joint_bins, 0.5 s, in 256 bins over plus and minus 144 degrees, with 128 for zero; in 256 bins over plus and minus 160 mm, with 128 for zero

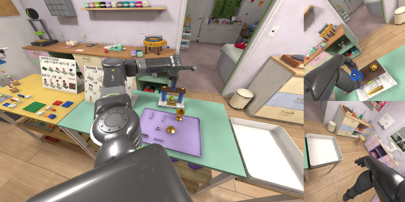R joints 97 50 -62 113 -107 100 -124, 457 -209 381, 0 0 -100, 100 0 0, 96, tips 15 -12 123, 21 106 124, 4 106 125, -13 107 122, -28 104 102. L joints 91 86 -93 95 56 -73 71, 433 592 186, 0 -2 -100, -57 -82 1, 34, tips 15 -20 125, 24 -69 126, 6 -70 125, -10 -43 56, -22 -42 51. Torso joints 336. Base. Head 66 42. Camera 33 78 613, 29 67 -68, 91 -41 -1

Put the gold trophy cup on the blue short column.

128 128 128 128 128 128 128 255 128 128 128 128 128 128 128 128 128 128 128 128 128 128 128 130 127 132 138 128 115 136 197 128 141 128 128 113 127 128 113 128 128 132 134 128 130 133 128 128 128 128 128 128
